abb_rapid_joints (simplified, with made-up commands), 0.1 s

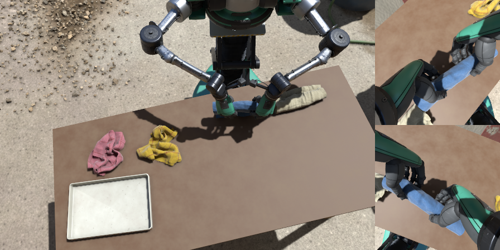R joints 100 41 -97 99 93 -63 57, 491 -48 911, -47 27 -84, 88 17 -44, 34, tips 16 19 125, 21 69 126, 4 66 126, -13 62 123, -28 61 109. L joints 82 38 -74 96 80 -78 54, 497 44 910, -48 -24 -84, -88 18 45, 36, tips 17 -15 125, 21 -67 126, 4 -65 126, -12 -63 122, -27 -58 110. Torso joints 228. Base. Camera 1152 -166 2154, -42 -7 -91, 0 100 -7
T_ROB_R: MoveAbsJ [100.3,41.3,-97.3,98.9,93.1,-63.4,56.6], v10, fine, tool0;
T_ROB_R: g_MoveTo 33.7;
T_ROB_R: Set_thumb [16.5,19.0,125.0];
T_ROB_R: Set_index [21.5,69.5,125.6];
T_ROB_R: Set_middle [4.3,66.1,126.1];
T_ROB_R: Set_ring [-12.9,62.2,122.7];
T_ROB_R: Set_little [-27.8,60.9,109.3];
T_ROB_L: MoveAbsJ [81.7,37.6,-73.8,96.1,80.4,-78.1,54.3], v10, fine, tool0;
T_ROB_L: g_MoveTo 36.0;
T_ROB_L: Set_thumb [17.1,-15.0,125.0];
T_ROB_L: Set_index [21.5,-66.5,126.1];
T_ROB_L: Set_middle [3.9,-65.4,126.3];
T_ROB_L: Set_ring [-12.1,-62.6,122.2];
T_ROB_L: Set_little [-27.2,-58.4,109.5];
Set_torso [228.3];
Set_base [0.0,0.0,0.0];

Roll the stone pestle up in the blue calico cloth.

T_ROB_R: MoveAbsJ [99.4,41.3,-97.9,98.6,87.8,-58.8,56.9], v150, fine, tool0;
T_ROB_R: g_MoveTo 19.1;
T_ROB_R: Set_thumb [17.6,48.4,116.8];
T_ROB_R: Set_index [20.7,54.0,121.3];
T_ROB_R: Set_middle [4.6,55.9,122.2];
T_ROB_R: Set_ring [-12.4,59.9,121.1];
T_ROB_L: MoveAbsJ [81.4,37.9,-75.2,96.1,75.7,-73.4,53.7], v150, fine, tool0;
T_ROB_L: g_MoveTo 21.3;
T_ROB_L: Set_thumb [17.4,-47.9,116.9];
T_ROB_L: Set_index [20.5,-49.7,121.1];
T_ROB_L: Set_middle [3.8,-54.4,122.2];
T_ROB_L: Set_ring [-11.8,-58.6,121.0];
Set_base [0.1,0.0,0.0];
